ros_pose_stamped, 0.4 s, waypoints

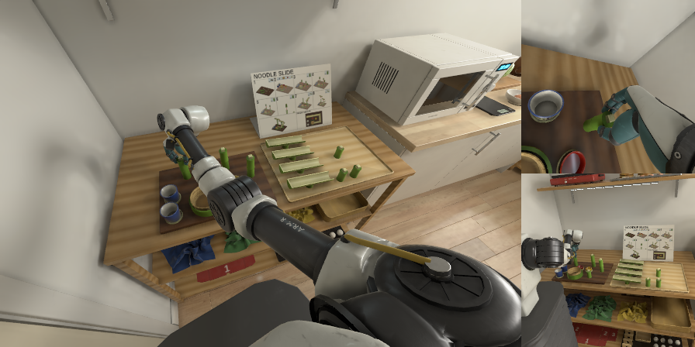R 686 -39 913, -1 0 -100, 77 64 -1, 24, tips 16 25 125, 24 64 126, 6 65 125, -11 43 56, -22 42 51. Base. Head -29 47. Camera 79 -40 1451, 57 -33 -75, -48 -88 2
pose: {position: {x: 0.6864, y: -0.0390, z: 0.9132}, orientation: {x: -0.424, y: -0.906, z: 0.002, w: 0.006}}
gripper: {position: 0.0244}
thumb: {thumb_x: 0.0156, thumb_y: 0.0248, thumb_z: 0.1245}
index: {index_x: 0.0236, index_y: 0.0635, index_z: 0.1255}
middle: {middle_x: 0.0062, middle_y: 0.0648, middle_z: 0.1251}
ring: {ring_x: -0.0105, ring_y: 0.0433, ring_z: 0.0557}
little: {little_x: -0.0219, little_y: 0.0416, little_z: 0.0512}
base: {forward: 0.0000, left: 0.0000, turn_left: 0.000}
head: {pan: -0.499, tilt: 0.819}

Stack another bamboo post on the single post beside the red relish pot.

pose: {position: {x: 0.6862, y: -0.0390, z: 0.9120}, orientation: {x: -0.424, y: -0.906, z: -0.003, w: 0.000}}
gripper: {position: 0.0294}
thumb: {thumb_x: 0.0158, thumb_y: 0.0211, thumb_z: 0.1246}
index: {index_x: 0.0236, index_y: 0.0667, index_z: 0.1256}
middle: {middle_x: 0.0062, middle_y: 0.0683, middle_z: 0.1251}
ring: {ring_x: -0.0107, ring_y: 0.0430, ring_z: 0.0556}
little: {little_x: -0.0215, little_y: 0.0415, little_z: 0.0512}
base: {forward: 0.0001, left: -0.0006, turn_left: 0.000}
